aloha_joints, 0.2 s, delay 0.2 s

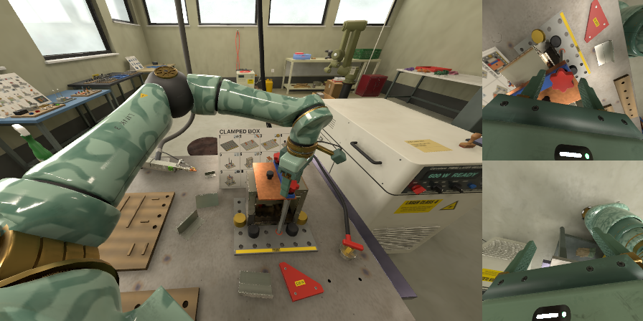R joints 48 119 -53 129 -101 83 -74, 267 -480 252, -1 0 -100, -91 42 1, 110. L joints 117 25 -109 92 -102 94 -64, 508 108 269, 0 0 -100, -99 15 0, 64. Torso joints 312. Base. Head 33 37. Camera 149 47 612, 67 44 -60, 55 -84 0
[2.034, 0.438, -1.901, 1.609, -1.773, 1.648, -1.118, 0.58, 0.843, 2.084, -0.922, 2.255, -1.768, 1.455, -1.291, 1.00, 0.312, 0.000, 0.000, 0.000, 0.580, 0.646]

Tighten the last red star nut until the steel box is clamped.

[2.001, 0.445, -1.852, 1.608, -1.828, 1.692, -0.226, 0.58, 0.843, 2.084, -0.921, 2.255, -1.768, 1.455, -1.290, 1.00, 0.312, 0.000, 0.000, 0.000, 0.580, 0.646]
